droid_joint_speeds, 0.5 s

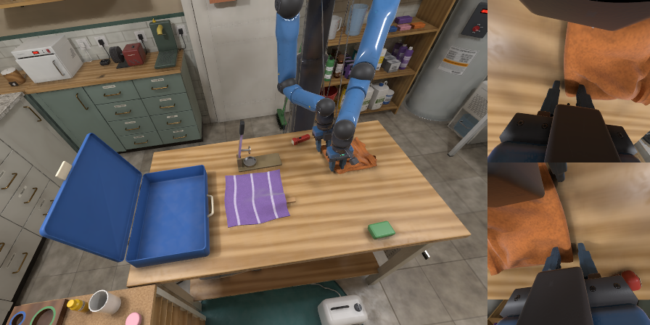R joints -15 -2 109 4 -100 16, 435 -106 30, 11 10 -99, 0 -100 -10, 36. L joints -35 42 44 -5 -90 -145, 561 -93 30, 0 11 -99, 0 99 11, 35. Torso joints 751. Base. Camera 1151 -527 837, -66 3 -75, 14 99 -8

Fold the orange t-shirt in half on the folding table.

[-0.01, 0.00, -0.03, 0.00, 0.03, 0.00, 0.62, 0.00, -0.01, -0.02, 0.00, 0.03, 0.00, 0.63, 0.000, 0.000, 0.000, 0.000]
